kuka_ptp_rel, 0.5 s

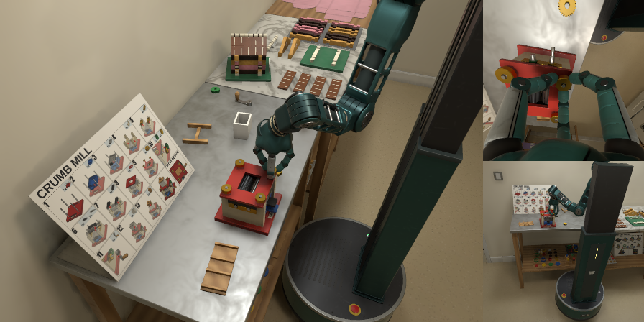R joints -65 11 114 -43 -112 -119, 287 281 993, 0 0 -100, -96 30 0, 22, tips 0 -19 152, 17 10 151, -17 10 152. Torso joints 797. Base. Camera 89 965 1700, 28 -67 -69, -92 -39 0

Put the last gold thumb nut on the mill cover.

PTP_REL {A1 5.40, A2 -6.67, A3 8.65, A4 23.17, A5 19.67, A6 -35.56}
GRIP(27.0)
SET_thumb({thumb_x 0.0, thumb_y -0.3, thumb_z 0.9})
SET_index({index_x 4.4, index_y 2.6, index_z 1.6})
SET_middle({middle_x -4.0, middle_y 3.1, middle_z 2.0})
